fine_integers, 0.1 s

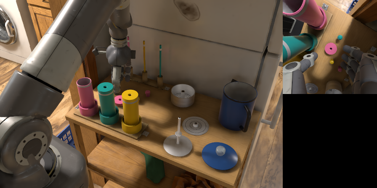R 612 227 110, -10 2 -99, 84 53 -8, 77, tips 0 -51 176, 30 49 178, 0 49 178, -30 49 178. Base. Camera -95 -447 823, 61 48 -62, 60 -80 -3
61180,22745,11006,-14685,-26647,511,7656,0,-5114,17558,3034,4899,17789,0,4872,17829,-3034,4875,17812,0,0,0

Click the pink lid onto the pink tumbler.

61152,22691,7350,-14639,-26734,407,7643,0,-5175,17578,3034,4930,17804,0,4861,17836,-3034,4906,17844,1,0,-2
